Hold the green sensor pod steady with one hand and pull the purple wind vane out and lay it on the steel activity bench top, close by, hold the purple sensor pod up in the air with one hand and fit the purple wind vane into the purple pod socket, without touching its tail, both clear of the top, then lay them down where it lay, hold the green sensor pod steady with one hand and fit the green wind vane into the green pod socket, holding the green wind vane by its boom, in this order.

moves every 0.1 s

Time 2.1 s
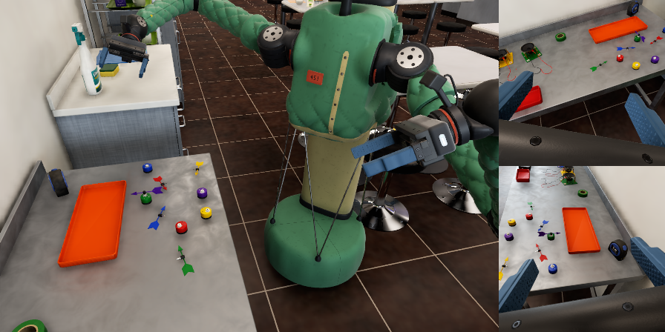C535 R401587509499539408406468488110e442557680 L549577367411545498515533593110e674646403

R501498501 L502499500
R502497501 L502497500
R502493500e496495496 L501493501e498495500
R501488500e495489496 L501488501e498490500
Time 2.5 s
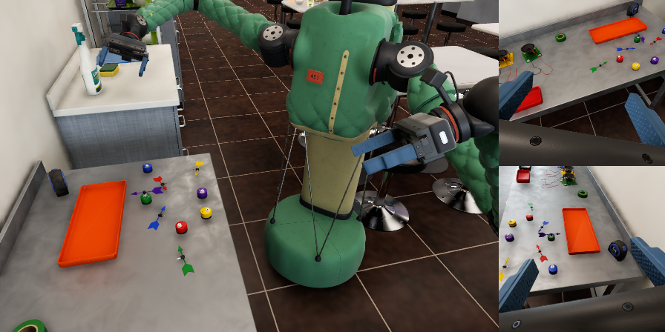C535 R401585509499539408406469488110e442556680 L549576367411545499515533593110e673645403

R501483501e496484496 L502484500e498486500
R502479501e496482496 L502480500e497483499
R502474501e496480496 L502474501e496478498
R502473501e496478496 L502473501e496477498
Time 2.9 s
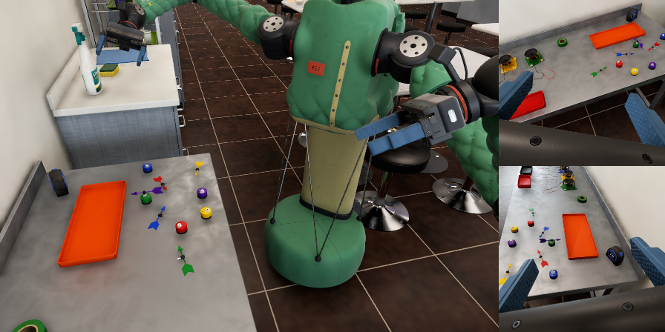C535 R401576510499539408406469488110e443548680 L549566367411545498515534593110e673637402

R501475501e496479496 L501476500e497478499
R501477500e495479496 L501478500e498479499
R501478500e495480496 L502479501e498481500
R502477500e496479496 L502477501e497480500
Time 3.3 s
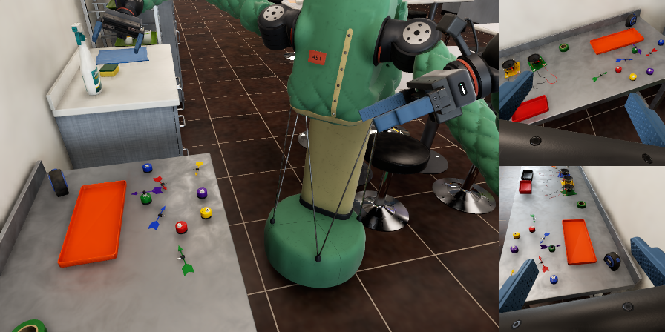C535 R401566509499539408406469488110e442538680 L549557367411545499515533593110e673628402

R502477501e496479496 L502477500e497480499
R502478501e496481496 L502479500e498481499
R501479501e495482496 L502480500e498482500
R502480501e495482496 L501481501e498482501
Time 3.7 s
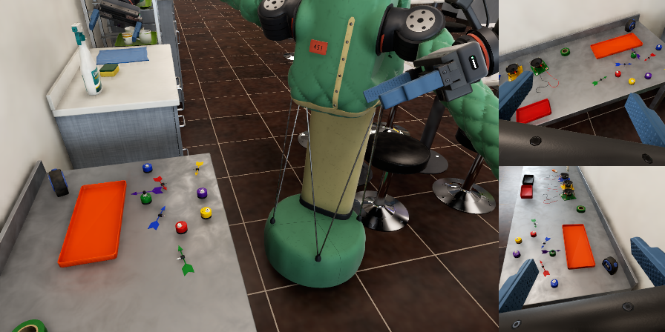C535 R401557509499539408406469488110e443530680 L549548367411545499515533593110e673619402

R502477501e495479496 L501477501e497479500
R502476501e495478496 L502477501e498479500
R501475500e495477495 L502476500e498478499
R501476500e495478495 L502477500e497479499
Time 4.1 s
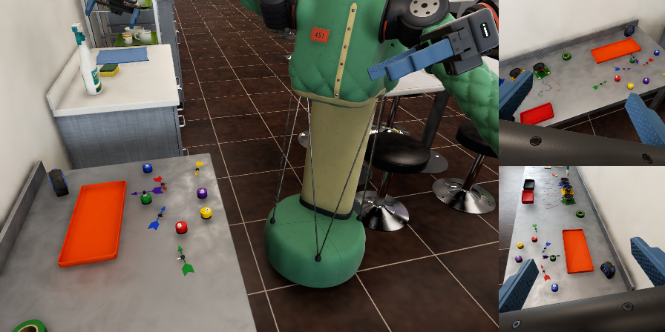C535 R401548509499539408406469488110e443520680 L549538367411545498515533593110e673609402

R502478501e495480496 L502479500e497480500
R502478501e495480496 L502479501e498480500
R502477501e495479496 L502476501e497479499
R502478501e495479496 L502477500e497480499
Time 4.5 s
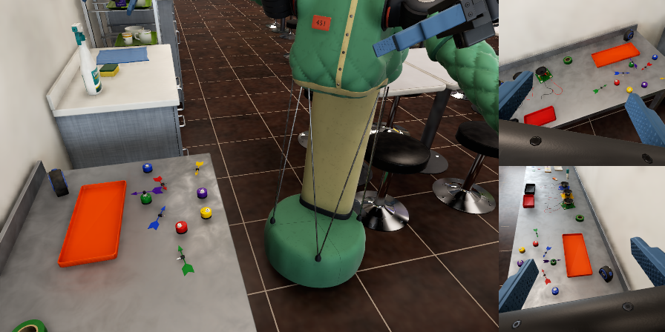C535 R401539510499539408406469488110e443511680 L549529367411545498515534593110e673600402

R502479501e495480495 L502480500e498481500
R501481500e494480495 L502482500e499482501
R501486500e494484495 L502487501e499486502
R502492501e495492496 L502492501e498493501
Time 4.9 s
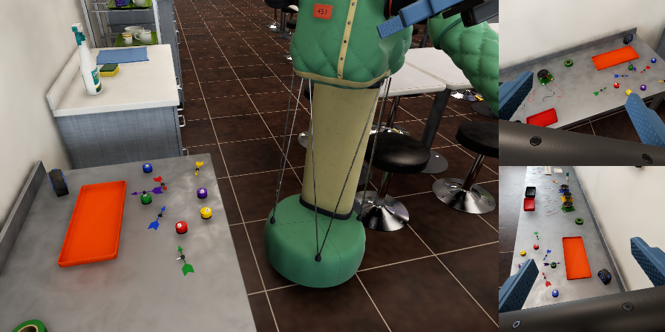C535 R401532509499539408406469488110e442502680 L549523367411545499515533593110e674592403

R502495501
L501498500
hold
hold
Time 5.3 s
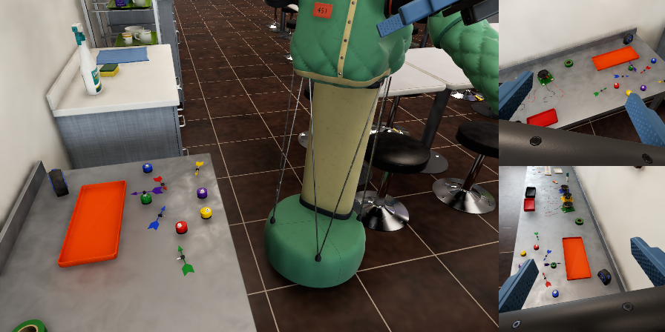C535 R401532509499539408406469488110e442502680 L549523367411545499515533593110e674592403

hold
R503502498500498500460 L498503503500501500460
R504507494501496500460 L492509506501502500460
R505515487502493500460 L482518510501503499460
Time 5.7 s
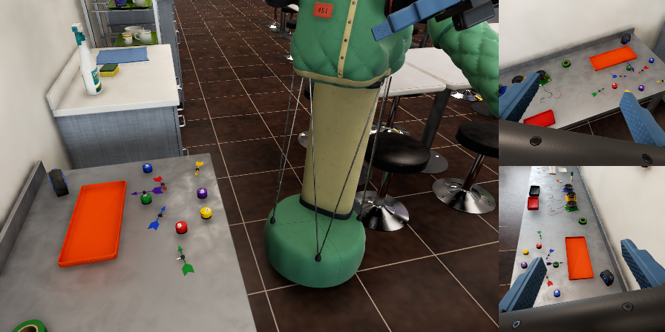C535 R401534507503540408406469483079e440504679 L546525368411546501517533593085e672593403

R507524481503489500460 L474526514502504498460
R509530477503487500460 L469531516502505498474
R509531476504486500474 L469532517502505498500
R511532475504485500500 L469532519502505498500
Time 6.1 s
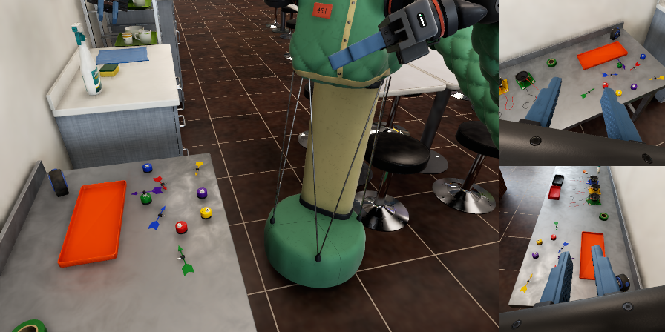C535 R404548497521545413412471463024e428514668 L532540375413549508525529592048e665599405

R511531476504485500500 L470531518502505498500
R512532476504485500500 L469532519502506498500
R510532476504485500500 L469532518502505498500
R509531476504485500500 L469532517502505498500
